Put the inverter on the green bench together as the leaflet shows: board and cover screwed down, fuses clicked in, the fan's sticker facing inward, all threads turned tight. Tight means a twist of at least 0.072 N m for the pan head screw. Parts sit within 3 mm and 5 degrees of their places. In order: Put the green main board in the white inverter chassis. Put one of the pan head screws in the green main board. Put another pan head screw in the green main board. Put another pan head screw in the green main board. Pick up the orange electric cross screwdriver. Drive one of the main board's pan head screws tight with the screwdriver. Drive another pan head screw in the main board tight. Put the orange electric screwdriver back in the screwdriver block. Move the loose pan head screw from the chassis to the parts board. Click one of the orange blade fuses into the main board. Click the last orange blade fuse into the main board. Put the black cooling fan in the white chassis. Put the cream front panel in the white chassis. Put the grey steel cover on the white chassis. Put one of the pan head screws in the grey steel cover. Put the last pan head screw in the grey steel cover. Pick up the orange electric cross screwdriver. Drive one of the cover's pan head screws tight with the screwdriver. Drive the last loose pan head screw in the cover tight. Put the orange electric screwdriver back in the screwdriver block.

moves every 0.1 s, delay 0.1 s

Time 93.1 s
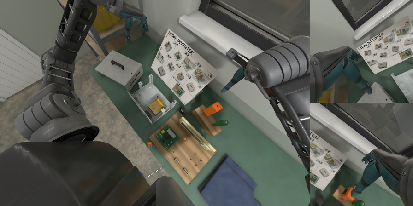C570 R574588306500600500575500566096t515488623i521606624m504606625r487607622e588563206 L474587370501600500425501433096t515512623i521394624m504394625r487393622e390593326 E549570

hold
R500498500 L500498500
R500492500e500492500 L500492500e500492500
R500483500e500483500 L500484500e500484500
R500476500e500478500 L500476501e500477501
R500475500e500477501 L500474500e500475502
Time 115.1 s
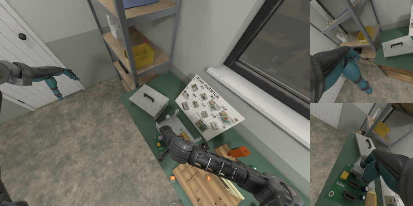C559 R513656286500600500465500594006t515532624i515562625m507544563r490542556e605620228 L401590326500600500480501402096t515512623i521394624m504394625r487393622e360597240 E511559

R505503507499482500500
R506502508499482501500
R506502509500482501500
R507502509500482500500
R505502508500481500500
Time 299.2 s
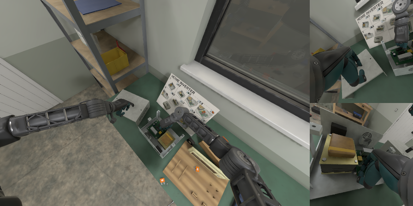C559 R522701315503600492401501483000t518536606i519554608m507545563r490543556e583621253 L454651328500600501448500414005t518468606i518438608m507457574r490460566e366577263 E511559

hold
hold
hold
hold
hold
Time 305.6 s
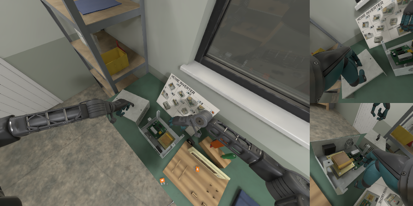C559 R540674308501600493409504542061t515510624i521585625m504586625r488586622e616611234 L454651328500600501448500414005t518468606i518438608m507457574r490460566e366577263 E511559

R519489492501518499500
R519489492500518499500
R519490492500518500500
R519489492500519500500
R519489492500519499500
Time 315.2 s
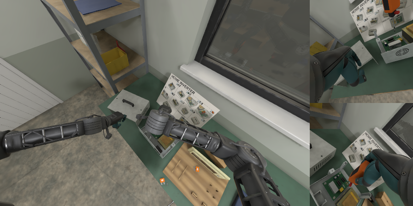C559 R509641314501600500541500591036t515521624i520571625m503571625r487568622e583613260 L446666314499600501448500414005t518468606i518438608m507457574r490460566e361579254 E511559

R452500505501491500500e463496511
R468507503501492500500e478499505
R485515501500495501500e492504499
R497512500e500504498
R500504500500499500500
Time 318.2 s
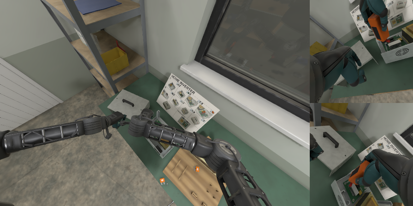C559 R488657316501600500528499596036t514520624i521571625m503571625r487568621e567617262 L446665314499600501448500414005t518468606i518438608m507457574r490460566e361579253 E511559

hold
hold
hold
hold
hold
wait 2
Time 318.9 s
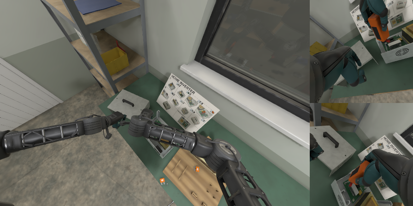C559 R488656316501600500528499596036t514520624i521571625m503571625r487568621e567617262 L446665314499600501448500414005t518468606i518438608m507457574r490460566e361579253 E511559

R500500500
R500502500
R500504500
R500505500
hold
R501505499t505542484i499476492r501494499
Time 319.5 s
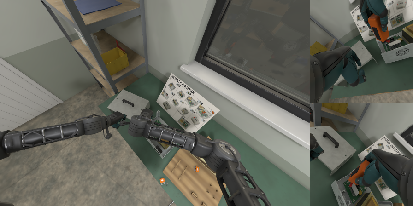C559 R488657316500600501528499596036t514520624i521571625m503571625r487568621e567617262 L446665314499600501448500414005t518468606i518438608m507457574r490460566e361579253 E511559

hold
hold
hold
hold
hold
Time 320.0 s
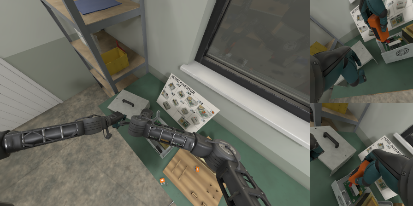C559 R488657316500600501528499596036t516520624i520571625m503571625r487567621e567617262 L446665314499600501448500414005t518468606i518438608m507457574r490460566e361579253 E511559

R501505499
hold
hold
hold
R501505499
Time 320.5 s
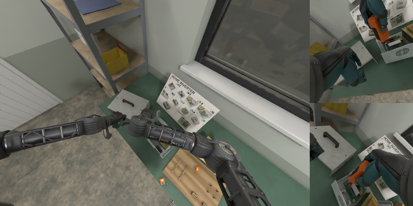C559 R488657316500600501528499596036t516520624i520571625m503571625r487567621e567617262 L446665314499600501448500414005t518468606i518438608m507457574r490460566e361579253 E511559

Rt502542483
hold
hold
hold
hold
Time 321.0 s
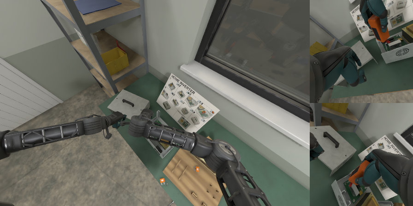C559 R488657316500600501528499596036t516520624i520571625m503571625r487567621e567617262 L446665314499600501448500414005t518468606i518438608m507457574r490460566e361579253 E511559

R501505499
hold
hold
hold
hold
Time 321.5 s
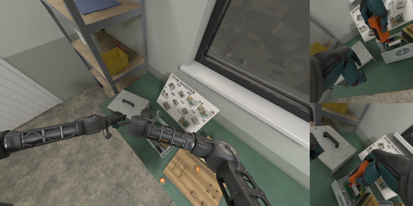C559 R488657316500600501528499596036t516520624i520571625m503571625r487567622e567617262 L446665314499600501448500414005t518468606i518438608m507457574r490460566e361579253 E511559

Rt501542483m501487496
hold
hold
hold
R501505499
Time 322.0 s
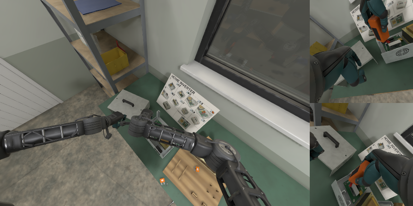C559 R488657316501600501528499596036t515520624i520571625m504571625r487567622e567617261 L446665314499600501448500414005t518468606i518438608m507457574r490460566e361579253 E511559

hold
hold
hold
hold
R501505499
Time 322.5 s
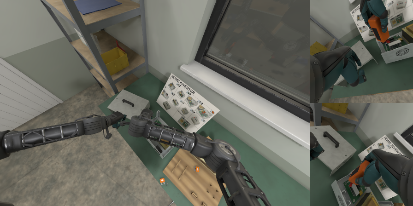C559 R488657316501600501528499596036t514520624i520571625m504571625r487567622e567617261 L446665314499600501448500414005t518468606i518438608m507457574r490460566e361579253 E511559

hold
hold
hold
hold
hold
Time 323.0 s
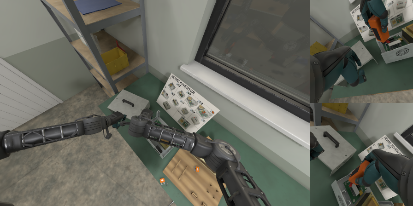C559 R488658316501600501528499596036t514520624i520571625m504571625r487567622e567617261 L446665314499600501448500414005t518468606i518438608m507457574r490460566e361579253 E511559

hold
hold
hold
R501505499
hold
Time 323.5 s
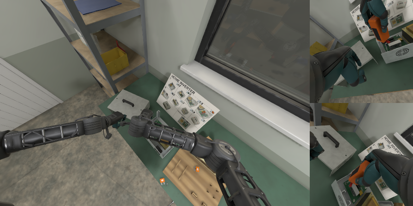C559 R488658316501600501528499596036t514520624i520571625m504571625r487567622e567617261 L446665314499600501448500414005t518468606i518438608m507457574r490460566e361579253 E511559

hold
hold
R501505499
hold
hold
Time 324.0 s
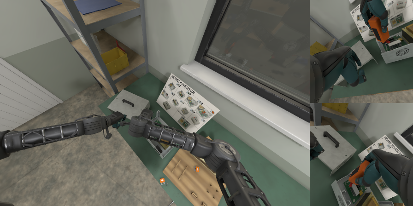C559 R488658316501600501528499596036t514520624i520571625m504571625r487567622e567617261 L446665314499600501448500414005t518468606i518438608m507457574r490460566e361579253 E511559

R501505499
hold
hold
hold
hold
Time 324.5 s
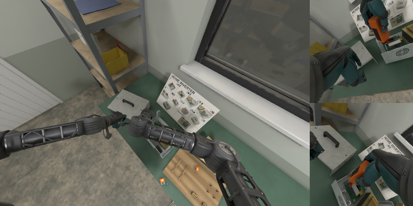C559 R488658316501600501527499596036t513520624i520570625m504571625r487568622e567617261 L446665314499600501448500414005t518468606i518438608m507457574r490460566e361579253 E511559

hold
hold
Rt508542484i500477492r501492498
R502505499
Rt513542484i499479493
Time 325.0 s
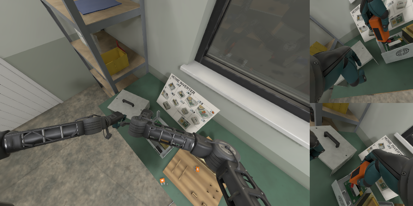C559 R487658317501600501527499596036t507520624i521569625m504572625r487570622e567617261 L446665315499600501448500414005t518468606i518438608m507457574r490460566e361579253 E511559

hold
R503505499t519542484m499483495
hold
R503506499t523543484
hold
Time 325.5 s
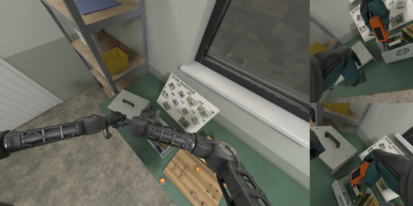C559 R487658317500600501526499597035t502521623i522567625m506573626r487569622e567617261 L446665314499600501448500414005t518468606i518438608m507457574r490460566e361579253 E511559

Rt525543483r501492498
R502505499t526544482
Rt527544482
hold
hold
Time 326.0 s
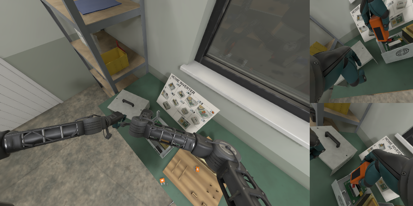C559 R486656312500600501526499597035t504520623i522567625m506573626r487567622e565615256 L445663310499600501447500415005t518468606i518438608m507457574r490460566e359577250 E511559

hold
R502504498500496500500
R502503498500488500500
R502502498499483500500
R501502499499480500500
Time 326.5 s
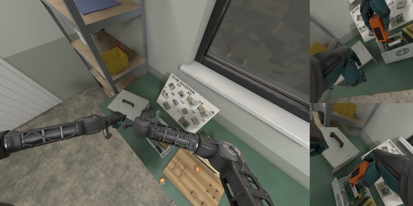C559 R486656311500600501512499599036t510520624i522569625m505573626r487565622e568615255 L445663310500600501447500415005t518468606i518438608m507457574r490460566e359577250 E511559

R500501499500478500500t519543482i498476492m498484495
R500501498500479500500r501500500e518492499
R500501499500487500500i499474491r500503501
Rt508541483m500487496r500506502
hold
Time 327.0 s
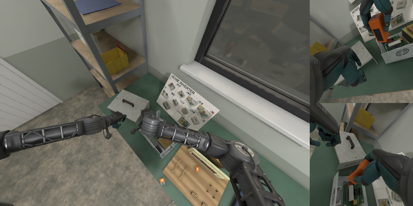C559 R486656311500600501479499598035t523522624i521572626m503571625r487561621e578612255 L445664310500600501447500415005t518468606i518438608m507457574r490460566e359577250 E511559

Rt504540483i499472490r500506501
hold
Rt503540484m501488496r501494498
hold
R501498500t503540484i501473491
R501496500
R500494500t501540484
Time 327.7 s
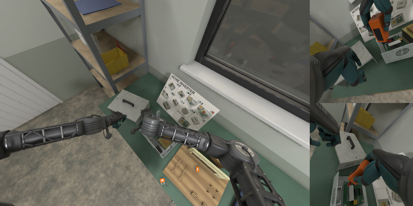C559 R488658316500600501478500598035t522522624i520572625m502571625r487565622e580614260 L446666314499600501448500414005t518468606i518438608m507457574r490460566e361579254 E511559

R500492500
R499490501
R500499501500500500500t500541484r500496499
R500506500
Rt498541484r500498499
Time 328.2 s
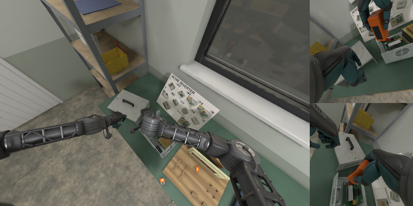C559 R488656316500600501479499598035t522521624i520572625m502570625r487564622e580613261 L446665315499600501448500414005t518468606i518438608m507457574r490460566e361579254 E511559

hold
Rt497541484r501498499
Rr501496499
R500499500500501500500t498541484m502488496r501494498
R500500501500505500500
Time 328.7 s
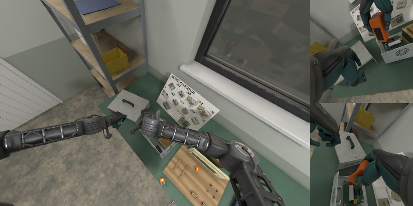C559 R488658316501600500479500598035t519521625i520572625m502571625r487566622e580614260 L446666314499600501448500414005t518468606i518438608m507457574r490460566e361579254 E511559

R500501501500509500500t498541483
R499501501500511500500
R500502501500511500500
R500502500500508500500
Ri499476492r501494498
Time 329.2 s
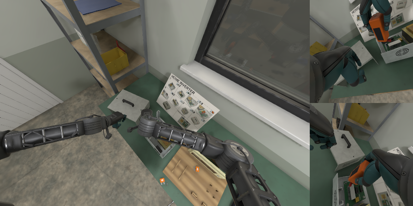C559 R488658316500600500493500600036t515520624i521570625m504571625r487566622e576616260 L446666314499600501448500414005t518468606i518438608m507457574r490460566e361579254 E511559

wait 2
R500501500
R500499500
R500496500
R500494500
R500492500
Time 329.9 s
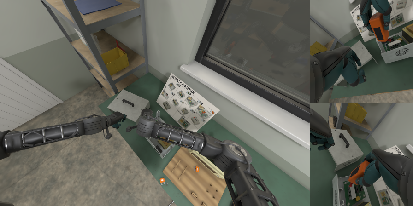C559 R488658316501600500496500600036t513520624i521570625m504571626r487567622e576616261 L446666314499600501448500414005t518468606i518438608m507457574r490460566e361579254 E511559

R500490501
R500492501
R500493500
R499494500t504542483
hold
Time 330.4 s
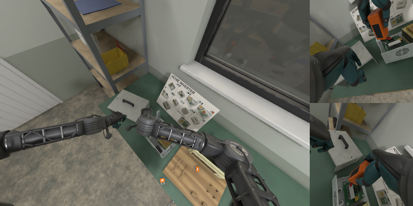C559 R488654316500600500497500600036t514520624i521570625m504571626r487567622e576615261 L446666314499600501448500414005t518468606i518438608m507457574r490460566e361579254 E511559

R500498500
hold
hold
R500487501
R502477500e502490506
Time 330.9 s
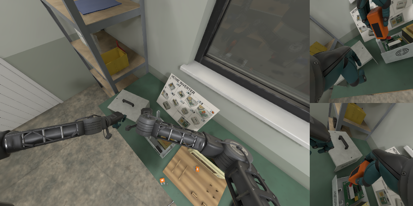C559 R488654316500600500497500600036t514520624i521570625m504571626r487567622e576615261 L446666314499600501448500414005t518468606i518438608m507457574r490460566e361579254 E511559

R511475500e511489504
R524484500t505542483e522493497
R538497499500499500500e534497489
R546508499e542500481
R550514498500499500500e544501476
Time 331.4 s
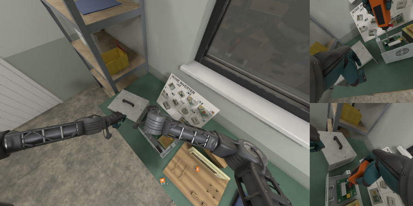C559 R500646316500600501496499600036t515520624i521570625m504571626r487567622e584611261 L446666314500600501448500414005t518468606i518438608m507457574r490460566e361579253 E511559

R548514498500498500500e542499475
R541512499e534498478
R531508500e524497483
R516503500
hold
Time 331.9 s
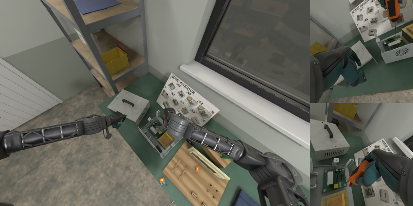C559 R521652315500600501494499600036t515520624i521570625m504571626r487567622e604611249 L446665314500600501448500414005t518468606i518438608m507457574r490460566e361579253 E511559

hold
hold
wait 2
R500502500
R500504499
R500505499
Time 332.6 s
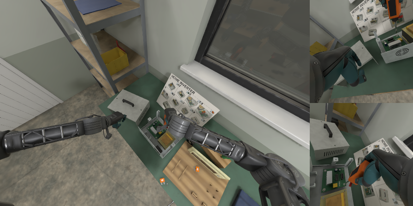C559 R521653315500600501494499600036t515520624i521570625m504571626r487567622e605611248 L446666314499600501448500414005t518468606i518438608m507457574r490460566e361579254 E511559

R500505499
R500505499t502542484m500487495
R500504500
R501502501
R501502501
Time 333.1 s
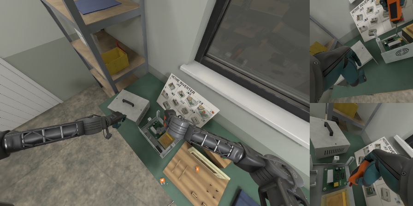C559 R521656314500600501494499600036t515520624i521570625m503571625r487567622e605612247 L446666314499600501448500414005t518468606i518438608m507457574r490460566e361579254 E511559

R501502501
R500502501
R500502502
R500499500
hold
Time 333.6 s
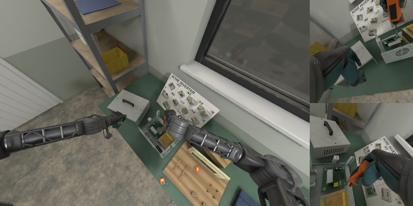C559 R521657315500600501494499600036t515520624i521570625m503571625r487567622e604612247 L446666314499600501448500414005t518468606i518438608m507457574r490460566e361579254 E511559

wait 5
R500501500
R500503500
R500504500
R500505500
hold
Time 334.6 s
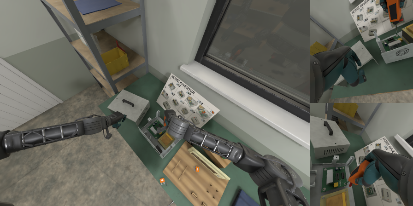C559 R521657315500600501494499600036t515520624i521570625m503571625r487567622e604612247 L446666314499600501448500414005t518468606i518438608m507457574r490460566e361579253 E511559

R501505499
hold
hold
hold
hold
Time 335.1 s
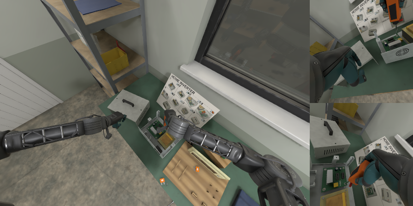C559 R521657315500600501494499600036t515520624i521570625m503571625r487567622e604612247 L446666314499600501448500414005t518468606i518438608m507457574r490460566e361579253 E511559

hold
R500506498
Rt501542484
R500505498
R501505499
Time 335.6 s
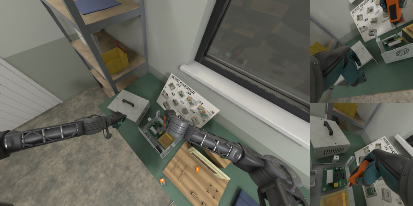C559 R519655310500600501495499600036t515520624i521570625m503571625r487567621e602611241 L445663310499600501447500415005t518468606i518438608m507457574r490460566e359577250 E511559

R501505499
hold
hold
hold
hold
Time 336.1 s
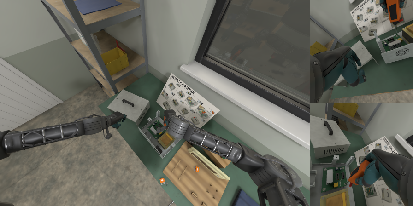C559 R521657315500600501494499600036t514520624i521570625m503571625r487567622e604613247 L446666314499600501448500414005t518468606i518438608m507457574r490460566e361579253 E511559

hold
R501506499
hold
R501505498
hold
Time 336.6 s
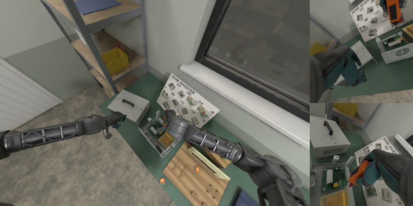C559 R519656310500600501495499600036t514520624i521570625m503571625r487567622e602611240 L445663310499600501447500415005t518468606i518438608m507457574r490460566e359577250 E511559

hold
R500505499
hold
hold
hold
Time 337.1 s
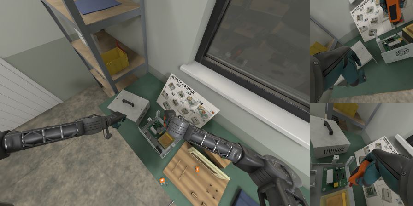C559 R521658315500600501494499600036t514520624i521570625m503571625r487567622e604613247 L446666314499600501448500414005t518468606i518438608m507457574r490460566e361579253 E511559

hold
hold
hold
R501505499
hold
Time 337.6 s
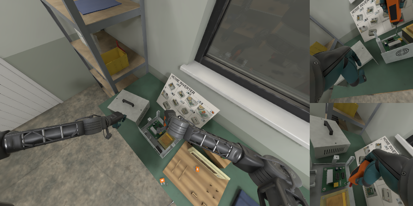C559 R521658315500600501494499600036t514520624i521570625m503571625r487567622e604613247 L446666314499600501448500414005t518468606i518438608m507457574r490460566e361579253 E511559

hold
hold
R500506499
hold
R500505498
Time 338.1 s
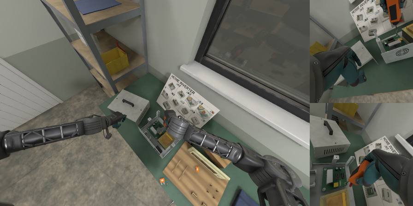C559 R521658315500600501494499600036t514520624i521570625m503571625r487567622e604613247 L446666314499600501448500414005t518468606i518438608m507457574r490460566e361579253 E511559

R501505498
hold
hold
hold
hold
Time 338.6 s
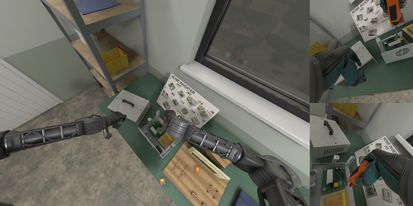C559 R521658315500600501494499600036t514520624i521570625m503571625r487567622e604613246 L446666314499600501448500414005t518468606i518438608m507457574r490460566e361579253 E511559

hold
hold
Rt507542484i499478492m501485495
hold
R502505499500501499500t515542484i499480493
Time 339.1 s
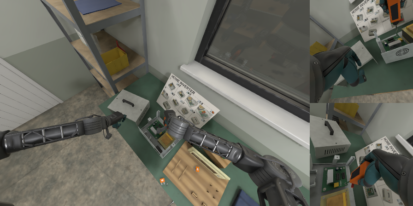C559 R521658315500600501493499600035t505520623i521568625m504573625r487568622e604613246 L446666314499600501448500414005t518468606i518438608m507457574r490460566e361579253 E511559

Rt518542485i499481494
Rt522543485
R503505499t524543484i498483495m499483495
Rt526544484
Rt527544483
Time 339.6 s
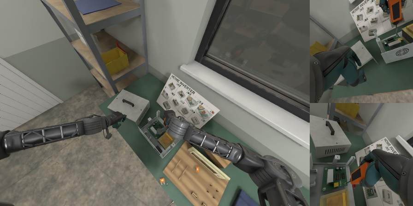C559 R521658315500600502491498600034t500520622i522565624m506573625r487567622e605613246 L446666314499600501448500414005t518468606i518438608m507457574r490460566e361579253 E511559

R502506499t528545483i498483494
hold
hold
hold
R502504499499495500500
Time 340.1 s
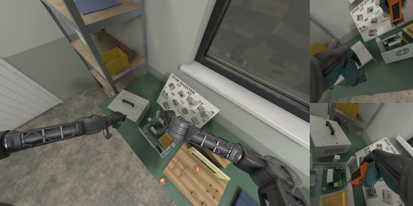C559 R519656310500600502492498600035t502520623i522566625m506573625r487567622e602611240 L445663310499600501447500415005t518468606i518438608m507457574r490460566e359577250 E511559

R502503498499487500500t528545482r500493498
R502503498500482500500
R501502499500479500500
R501502499500477500500i498479492r501497499
R500502499500478500500t517544482i498477492r501500500
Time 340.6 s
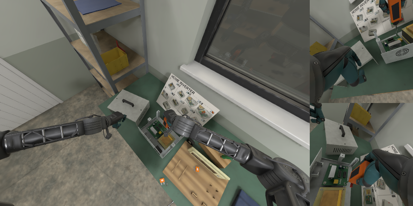C559 R520656309500600502465498594036t513520624i521569625m504572626r487563621e607607238 L445663310500600501447500415005t518468606i518438608m507457574r490460566e359577250 E511559

R500502499500487500500t514543482i499475492r500503501
hold
Rt508541483i500473491r500505501
hold
Rt507541483m500486495r501501500
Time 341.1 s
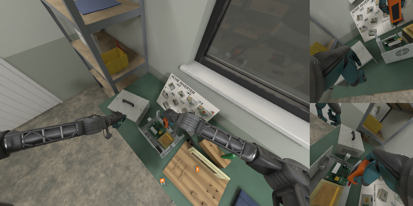C559 R520656309500600502445498584035t522522624i520572625m504571625r487563621e609604238 L445663310500600501447500415005t518468606i518438608m507457574r490460566e359577250 E511559

Rt506541483r501497499
R500501499
R500499499499501500500t505540483
R501497499
R501495500t504540484r500499500e502495501
R500493500
R500490501t503540484
